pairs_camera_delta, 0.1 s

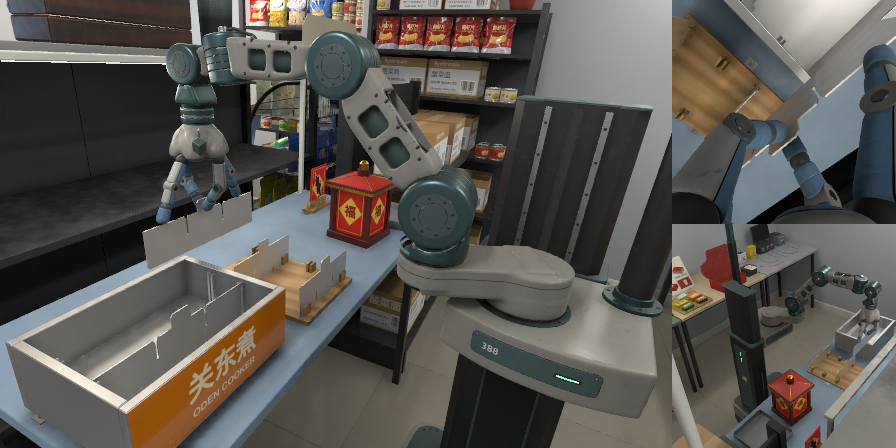R -268 -44 835, -5 93 37, -89 -21 41, 0, tips 0 -7 156, 102 0 154, 0 6 157, -97 0 156. Base. Camera 521, 5 -93 -37

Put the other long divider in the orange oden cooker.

position x=-10 y=+19 z=-51 rotation rx=-0.2 ry=-0.1 rz=-0.1 grip=+1 thumb thumb_x=+0 thumb_y=+26 thumb_z=-20 index index_x=+0 index_y=+0 index_z=+0 middle middle_x=+0 middle_y=-39 middle_z=-35 ring ring_x=+0 ring_y=+0 ring_z=+0
